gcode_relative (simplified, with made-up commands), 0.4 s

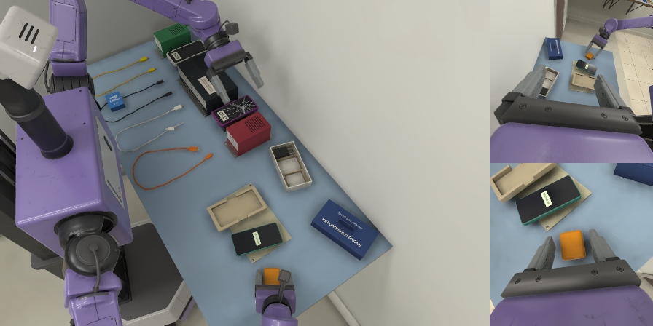R 451 -337 32, 24 69 -69, 95 -32 0, 66. L 500 76 320, 22 -84 -50, -97 -26 1, 94. Base. Camera 300 -546 1023, 17 50 -85, 95 -31 0

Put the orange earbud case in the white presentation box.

T1 G91 G1 X-0.5 Y0.0 Z1.3 A0.0 B0.0 C0.0 S40.6
